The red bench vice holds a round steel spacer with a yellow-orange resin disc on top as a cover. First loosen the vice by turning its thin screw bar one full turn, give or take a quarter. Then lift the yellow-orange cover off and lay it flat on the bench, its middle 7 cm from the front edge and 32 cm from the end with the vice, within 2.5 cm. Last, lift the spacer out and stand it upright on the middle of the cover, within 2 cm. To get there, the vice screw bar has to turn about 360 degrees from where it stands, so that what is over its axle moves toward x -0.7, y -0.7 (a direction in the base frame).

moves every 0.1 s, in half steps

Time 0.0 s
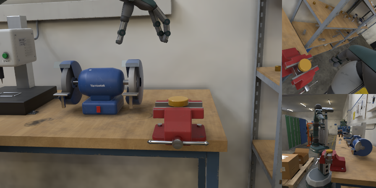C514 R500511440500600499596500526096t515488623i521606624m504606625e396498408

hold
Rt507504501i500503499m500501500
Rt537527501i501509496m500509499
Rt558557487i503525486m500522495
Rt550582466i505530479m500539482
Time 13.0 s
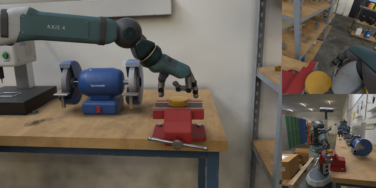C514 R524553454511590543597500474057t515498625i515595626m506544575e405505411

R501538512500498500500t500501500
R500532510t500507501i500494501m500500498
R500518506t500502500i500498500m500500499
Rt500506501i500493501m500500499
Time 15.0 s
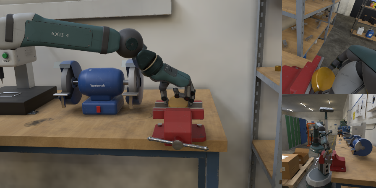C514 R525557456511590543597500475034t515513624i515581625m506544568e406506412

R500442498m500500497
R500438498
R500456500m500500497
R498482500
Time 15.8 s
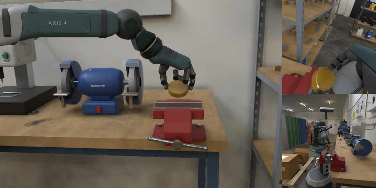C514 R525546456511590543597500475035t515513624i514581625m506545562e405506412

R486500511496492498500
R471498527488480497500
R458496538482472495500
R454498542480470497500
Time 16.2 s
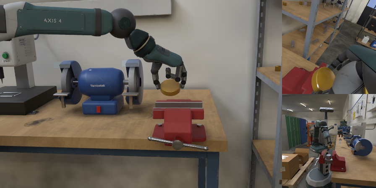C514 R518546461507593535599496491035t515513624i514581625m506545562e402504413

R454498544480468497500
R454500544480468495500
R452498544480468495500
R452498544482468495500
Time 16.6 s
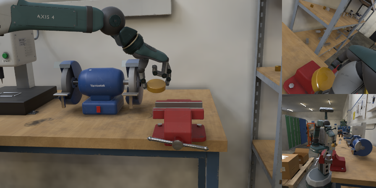C514 R508546470504598521598493516035t515513624i514581625m506545562e397500416

R452506546482468495500
R452520544482468495500
R454540542482468493500
R456560542482468493500
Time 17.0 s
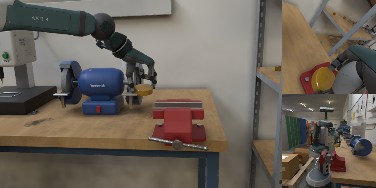C514 R498553479506599509591491540035t515513624i514581625m506545562e392498418

R458578538484472495500
R462586536486474495500
R464588534488476495500
R463588532488476495500t500520497
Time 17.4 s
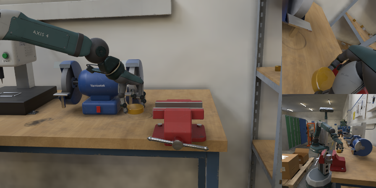C514 R490572486509600499581493558035t515513624i515581625m506545562e391498421

R469582527490480494500
R477570521492484496500
R485554513496490498500
R492538506
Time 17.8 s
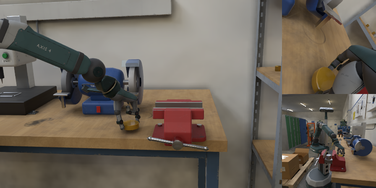C514 R486585489512599495574494567035t514513624i515581625m506545562e393501424

R498520500500500500500
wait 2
Rt501518498i502483498
Rt500508499i501492499
Rt500499500i500501500
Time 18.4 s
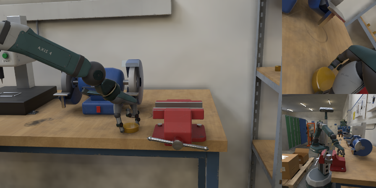C514 R486588489512599495574494567036t514512624i515581625m506545562e393501425

Rt500497500i500502500
Rt500496500i500504500
Rt500493500i500507500m500499504
Rt501495500i500505500m500498507
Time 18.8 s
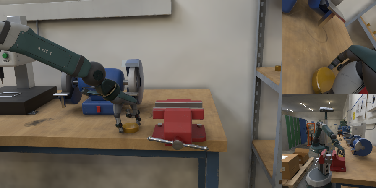C514 R486588489512599495574494567044t514507624i515587626m506544564e393501425

Rm500498508
Rm500500506
R496484502m500501505
R490460504
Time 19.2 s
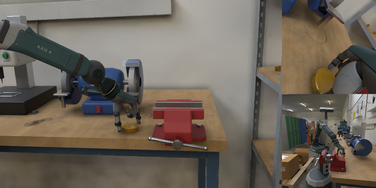C514 R485585489512599495574494567046t515505624i515588626m506543573e393501425

R496436498502504502500
R509418488504512506500m500500501
R523408479508518508500
R531406473508522508500
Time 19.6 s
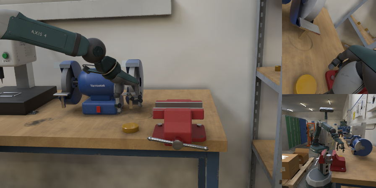C514 R488567487507600499581495559046t515505624i515588626m506544574e390498421

R538412464510524508500
R550422456510528510500
R560440449510530510500
R569460441510532508500
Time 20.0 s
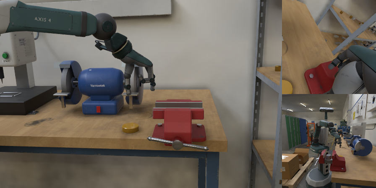C514 R499552477501600506592497540046t515505624i515588626m506544574e394499419

R575478434510532508500
R579494430510530506500
R579502430508530506500
R575506432508528504500
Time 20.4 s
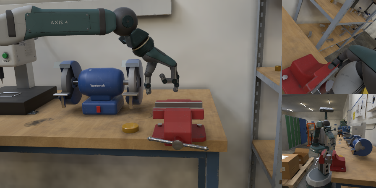C514 R516551463498599513598500517046t515505624i515588626m506544574e405507417

R563512443506520502500
R548518456502512500500
R529514473
R509506488500502500500
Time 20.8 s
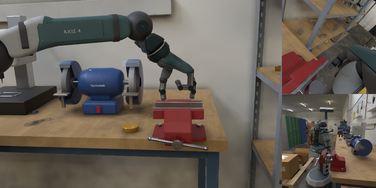C514 R525554456498599515600500510046t515505624i515588626m506544574e413515415

hold
hold
R498520498t500502500i500498500
R496538498t500505500i500496500
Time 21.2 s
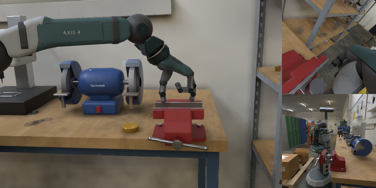C514 R524557455498599515600500509045t515506624i515587626m506544574e413514415

R498548500i500496500
R500550500t500504500i500496500
R500548500t500504500i500496500
R498540500t500504500i500496500
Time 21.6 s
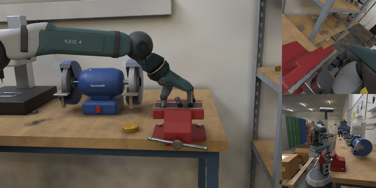C514 R524567455498599515600500509037t515511624i515582626m506544574e412513415

R498524500t500504500i500495500
Rt500503500i500495500
Rt500503500i500495500
Rt500504500i500494500
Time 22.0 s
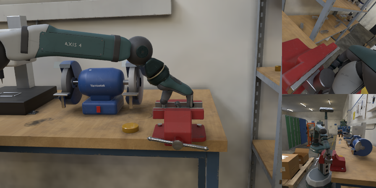C514 R524569455498599516600500509030t515515624i515577626m506544574e412513415

Rt500504500i500494500
Rt500504500i500499500
Rt500504500i500501500
Rt500504500
Rt500500499i500498500
Rt500508499i501489498m500500499
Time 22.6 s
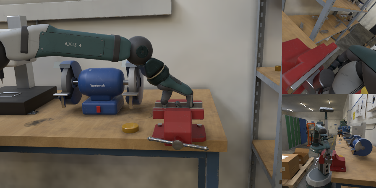C514 R524569455498599515600500509025t515519624i515575626m506544574e412513415

Rt501516497i502481496m500500497
Rt502522495i503477494
Rm500500497
Rt502522495i503477494m500500497
Rm500500497
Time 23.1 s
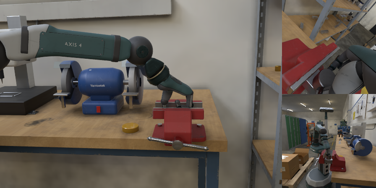C514 R524569455498599515600500509022t515521624i516573625m506544569e412513415

R500498500m500500497
R500488500
R500474500m500500497
R500454498
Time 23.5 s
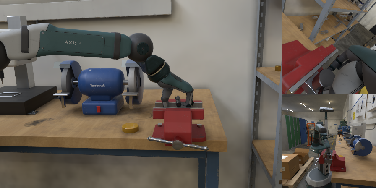C514 R524566456498599515600501509022t515521624i516572625m506544566e412513415

R498442498t502522494m500500497
R498434500
R500432500
R500440500m500501499
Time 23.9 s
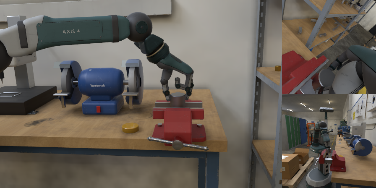C514 R524553455498599515600500509022t515521624i516573625m506544564e412514415

R498454498
R498474500
hold
hold
hold
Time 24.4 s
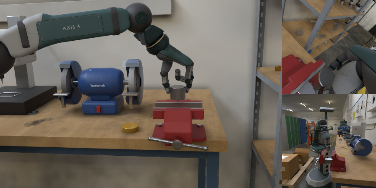C514 R524549456498599515600501509022t515521624i516573625m506545563e414515416

R481496515500496498500
R461496532500492500500
R440494549500490500500
R429498561500488500500
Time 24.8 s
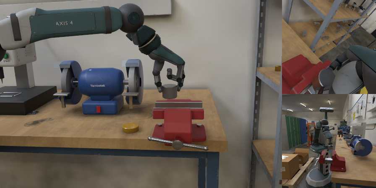C514 R517549462498599515599500514022t515521624i516573625m506545563e407509416

R423498566500486500500
R421500568500484500500
R425516566500486500500
R431532561500486500500
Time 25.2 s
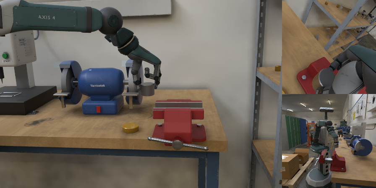C514 R501550476497599515597500525022t515521624i516573625m506545563e396500418

R442552551500488502500
R452566542500490502500
R462574534500492500500
R467576530500494500500
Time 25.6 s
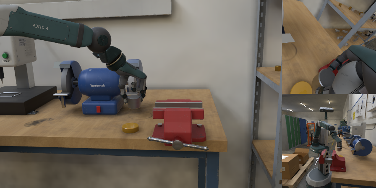C514 R490565485495599514595500533022t515521624i516573625m506545563e391498420

R475570521500496500500
R483558515500496500500
R490542508
R496528502
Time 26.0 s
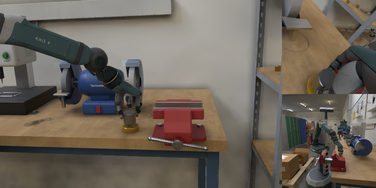C514 R486578489495599514594500535022t515521624i516573625m506545563e392499422

R498514500
hold
hold
hold
R500500498t502511498i501488498
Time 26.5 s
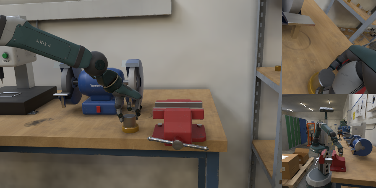C514 R486580489494599514594500535022t515521624i516573625m506545563e392500423

Rt500501500i500499500
Rt500498500i500502500
Rt500496500i500504500
Rt500490500i500510500m500499503
Rt500477499i500522499m500500506
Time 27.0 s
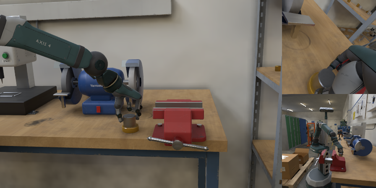C514 R486580489495599514594500535030t516516624i515578626m506544564e392500423

Rt500481500i500518500m500500506
Rm500500506
Rt500497500i500502500m500499505
Rm500499504
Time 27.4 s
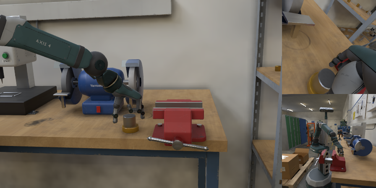C514 R486580489494599514594500535057t515497624i515596626m506544572e392500423

R498486500
R498464500
R492444496502500498500
R481432487504500494500
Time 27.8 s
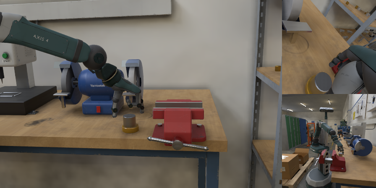C514 R485573488495599515594499535057t515498624i515596626m506543574e390498421

R463428476507500488500
R446428462511500481500
R440438459511500481500
R448450464511500483500
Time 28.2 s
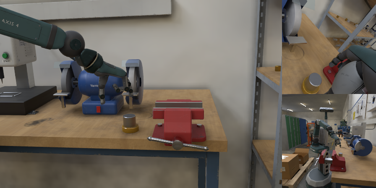C514 R475558482507597522593485535057t515498624i515596626m506543574e374488411

R467468478508500490500
R486486491
R498498498500500500500
hold
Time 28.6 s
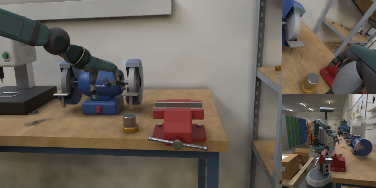C514 R471554479512596525592479534057t515498624i515596626m506543574e368486407

hold
hold
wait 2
R498498500
hold
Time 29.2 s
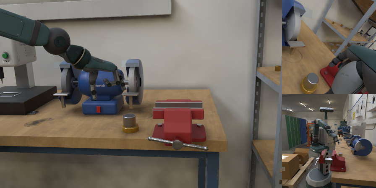C514 R471554479512596525592480534057t515498624i515596626m506543574e368486407

R500500500
hold
hold
hold
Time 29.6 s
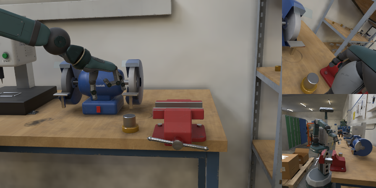C514 R471554479512596525592480534057t515498624i515596626m506543574e368486407

hold
hold
hold
hold
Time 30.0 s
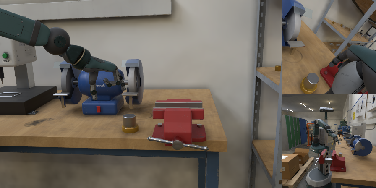C514 R471554479512596525592480534057t515498624i515596626m506543574e368486407

done
